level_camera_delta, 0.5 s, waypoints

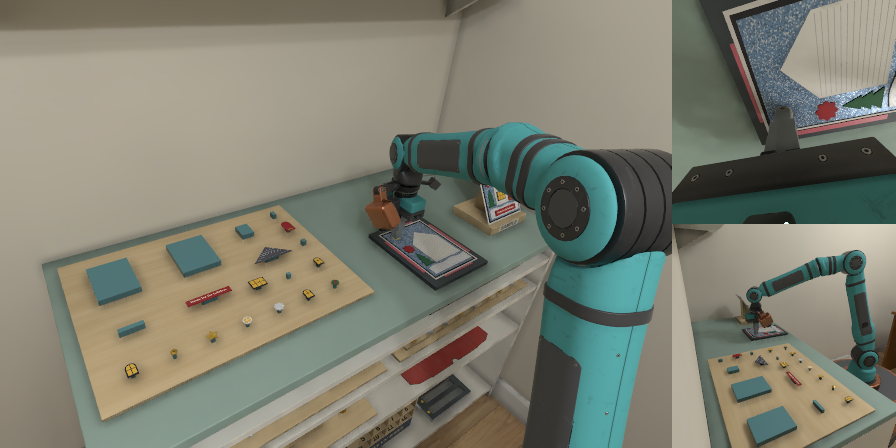R 205 607 900, 0 100 0, 58 0 -81, 0. Camera 1417, 4 55 83, 100 -8 0

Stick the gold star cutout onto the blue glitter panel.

R479470480500500501534
